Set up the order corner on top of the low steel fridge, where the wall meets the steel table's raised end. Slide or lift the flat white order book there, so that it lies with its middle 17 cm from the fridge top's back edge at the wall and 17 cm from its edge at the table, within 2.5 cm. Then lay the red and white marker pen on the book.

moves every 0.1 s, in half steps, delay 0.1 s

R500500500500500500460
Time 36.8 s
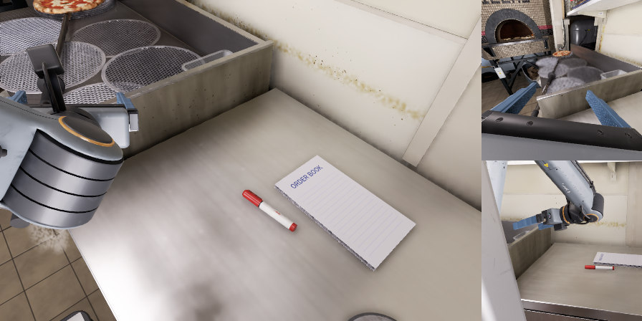C545 R434575361459532585591522536128e380491280

R509502501501504498460
R523504501501512498460
R545510502501524496500
R570514504500534490460
R591520504498542489460
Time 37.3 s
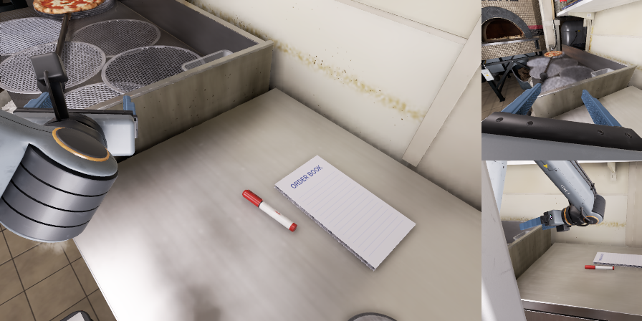C545 R441577362471533590595519524094e379491279

R607526503498550489460
R615528501496552488460
R623530501492552490460
R626534499488552492460
R626536496488552492460
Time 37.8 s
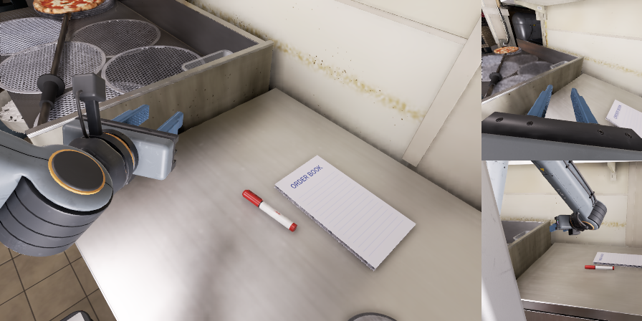C545 R472584363516537591597509479048e380491279

R624538495487550494460
R624542495485548497464
R620542495484546501500
R617542492485544504500
R617546492484544506500
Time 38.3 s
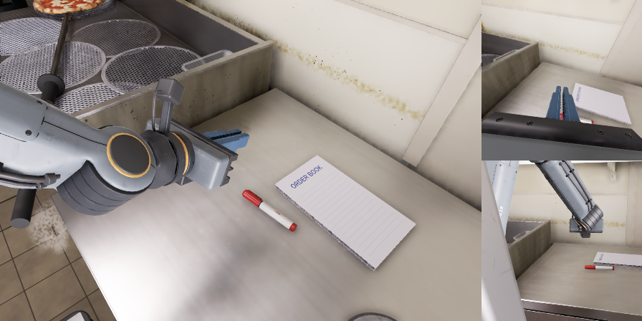C545 R509596361555548568577502436006e392495286

R615550491483544508500
R612554492484544509500
R609556492485542511500
R605558492487540515500
R601558491489540517500
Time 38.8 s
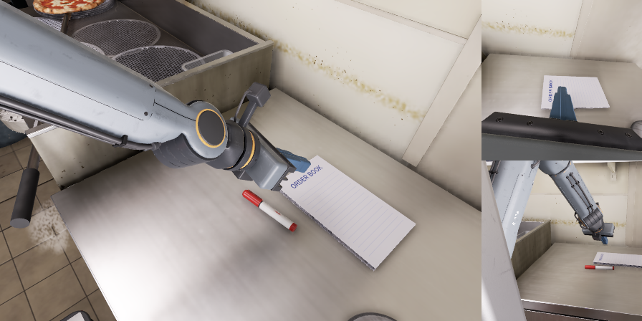C545 R536610359569561539550499414000e407503296

R594558494492538519500
R585558495494534520500
R567552495496526517500
R546540497498518511500
R526522498501512506500
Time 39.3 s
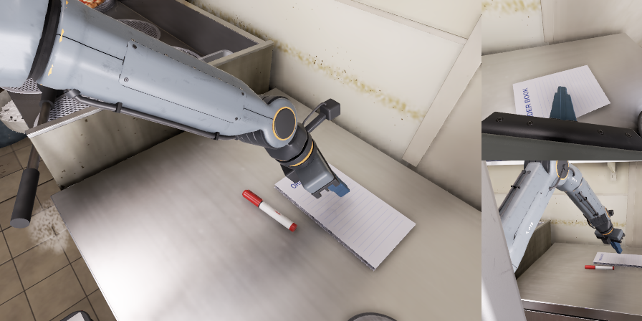C545 R558627357564575514521500402000e429523308

R510508500
hold
hold
hold
R500502500
R500506500497500501500
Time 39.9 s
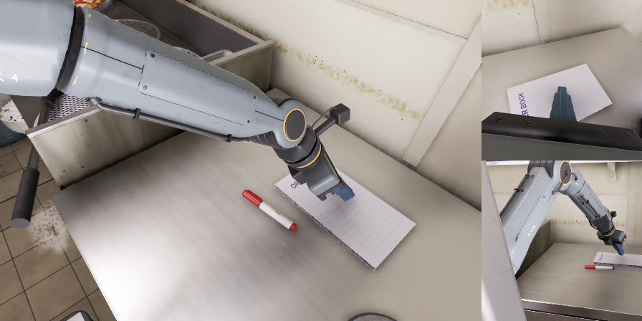C545 R560628357564576513519500402000e430525308

R501510498
R501512498
R501512498
R500512500
R500510500
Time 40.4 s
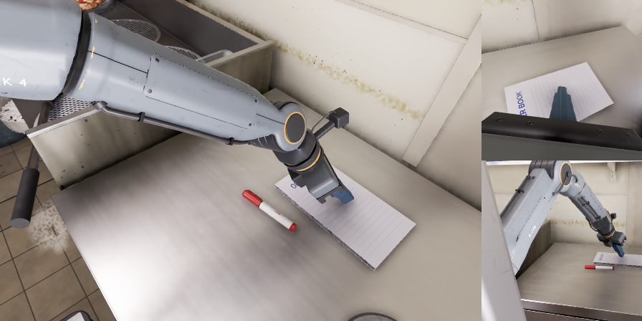C545 R560630357564576512519499402000e431526309

R500510500
R500510500
R500512500
R500500500
hold
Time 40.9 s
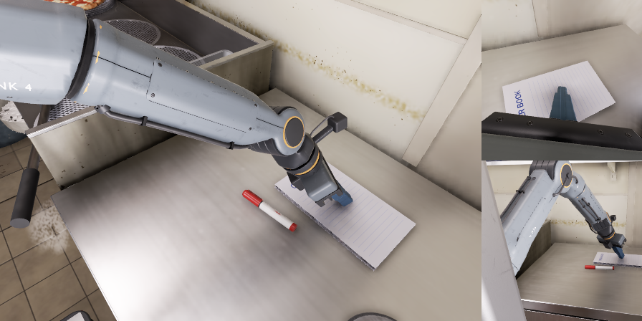C545 R560632357564576512519499402000e431527309

hold
hold
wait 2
R500504500
R498508503
R491510516
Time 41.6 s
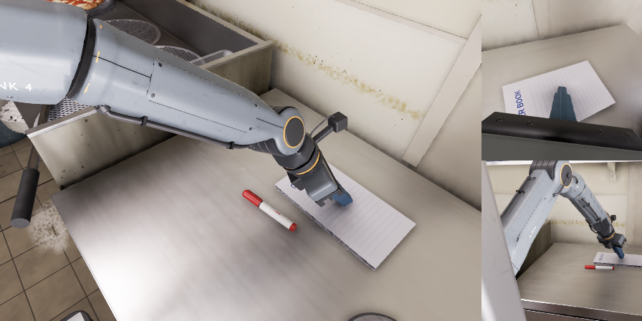C545 R560632357564576512519499402000e431527309

R481510535
R465510561
R453510579
R447510588
R449510589
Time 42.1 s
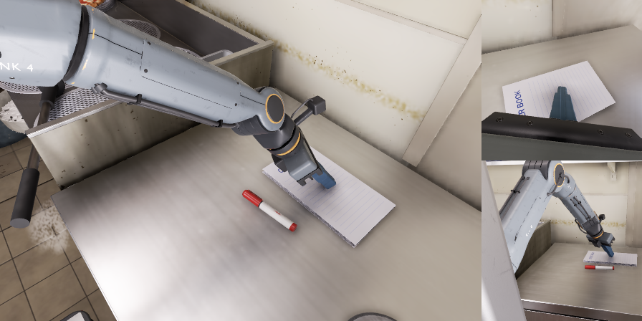C545 R552632371565575512519499402000e428527315

R448510590
R447510592
R447510592
R447512592
R448512590
